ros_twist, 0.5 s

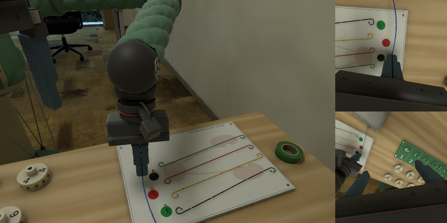R 828 -206 290, 0 0 -100, 0 -100 0, 110. L 835 -18 55, 13 -16 -98, -77 -63 0, 1. Camera 1032 -250 407, -42 71 -57, 86 52 1

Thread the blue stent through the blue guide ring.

right_twist: {linear: {x: 0.000, y: 0.000, z: 0.000}, angular: {x: 0.00, y: 0.00, z: 0.00}}
right_gripper: {position: 0.110}
left_twist: {linear: {x: 0.003, y: -0.009, z: -0.009}, angular: {x: 0.00, y: 0.00, z: 0.00}}
left_gripper: {position: 0.004}
